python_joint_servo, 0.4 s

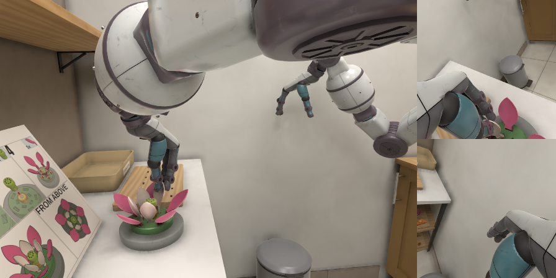R joints 67 20 -25 123 21 -116 35, 685 -113 1021, 0 0 -100, 100 0 0, 119, tips 21 -14 152, 30 130 154, 6 130 155. L joints 116 80 -99 90 115 -64 -64, 643 557 911, -4 14 -99, -42 90 14, 0, tips 21 -48 153, 34 -65 155, 9 -67 154. Torso joints 435. Base. Camera 110 858 1151, 74 -64 -21, -66 -75 -2
right.servo_j([1.177, 0.349, -0.438, 2.149, 0.374, -2.019, 0.613])
right.gripper.move(0.119)
right.move_thumb(0.021, -0.014, 0.152)
right.move_index(0.030, 0.130, 0.154)
right.move_middle(0.006, 0.130, 0.155)
left.servo_j([2.030, 1.401, -1.734, 1.569, 2.016, -1.111, -1.116])
left.gripper.move(0.000)
left.move_thumb(0.021, -0.048, 0.153)
left.move_index(0.034, -0.065, 0.155)
left.move_middle(0.009, -0.067, 0.154)
torso.move(0.435)
base.move(0.000, 0.000, 0.000)

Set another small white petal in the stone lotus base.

left.servo_j([2.020, 1.399, -1.735, 1.567, 2.017, -1.101, -1.121])
left.move_thumb(0.023, -0.057, 0.150)
left.move_index(0.032, -0.059, 0.153)
left.move_middle(0.009, -0.064, 0.153)
